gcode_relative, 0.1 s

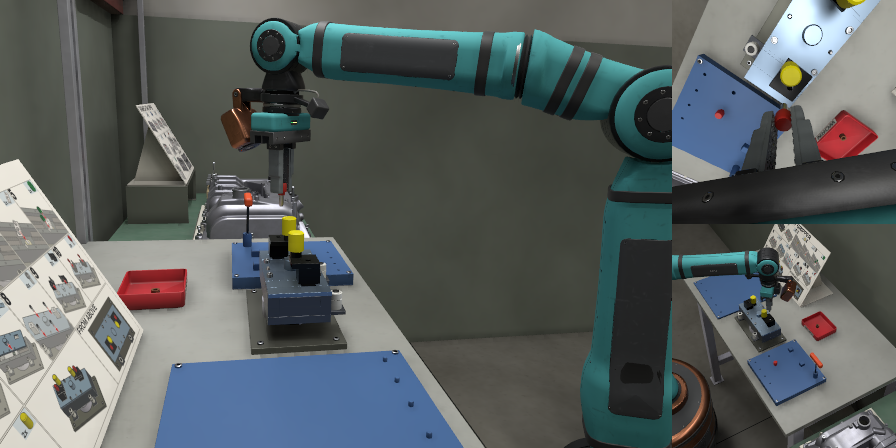R 607 -138 1092, 0 -1 -100, 42 91 0, 16. Camera 450 753 1241, 7 -97 -23, -100 -8 3

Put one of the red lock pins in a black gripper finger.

G91 G1 X0.5 Y1.7 Z-11.1 A0.0 B0.0 C0.0 S0.5
